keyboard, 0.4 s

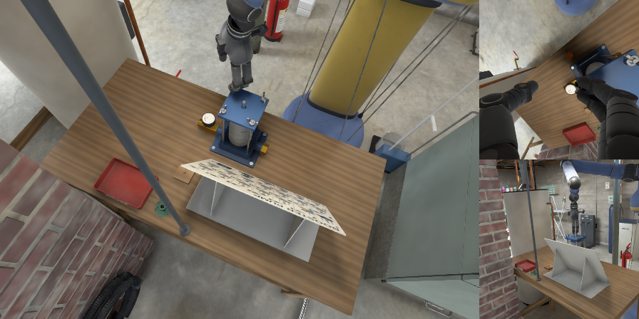R 8 635 576, -9 98 20, 43 22 -88, 72, tips 0 -50 176, 15 43 177, -15 46 178. Base. Camera 900, 5 91 42, 100 -6 0

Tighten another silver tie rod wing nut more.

> a17 s18 q31 z17 index 0 1 -1 middle 0 2 1
